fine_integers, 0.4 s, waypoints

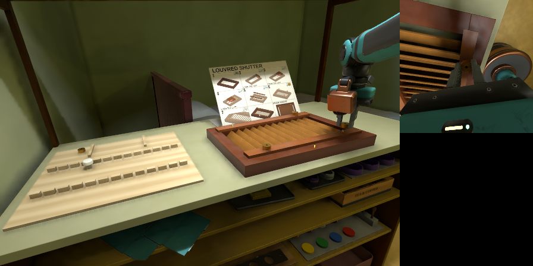R 604 -179 84, 0 0 -100, -78 -62 0, 23. Base. Camera -43 322 346, 93 -2 -37, -4 -100 -7
60445,-17940,8414,-28292,13605,28,2325,0,0,0

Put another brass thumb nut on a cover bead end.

60506,-18080,8081,-28525,13160,-30,50,4,-2,2
